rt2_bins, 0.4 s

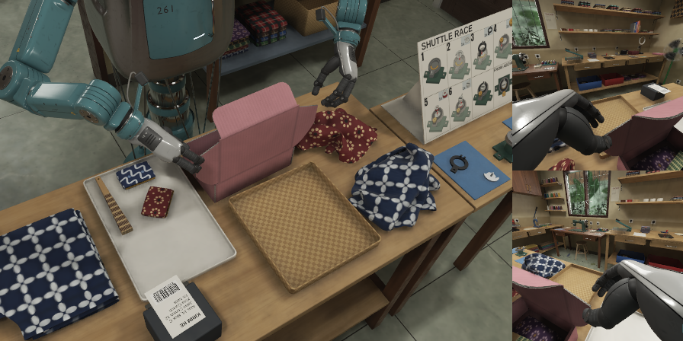R 556 -187 225, -6 64 -77, 99 11 1, 35, tips 15 22 124, 21 72 125, 4 71 125. L 538 181 227, 0 -64 -77, -100 1 0, 27, tips 15 -26 125, 21 -67 126, 4 -68 125. Base. Camera 1192 -489 1012, -51 39 -76, 53 84 7

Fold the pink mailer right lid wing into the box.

0 126 143 110 129 127 127 187 128 130 128 128 124 128 128 124 128 128 112 110 128 126 126 220 128 123 128 128 134 128 128 133 128 128 128 128
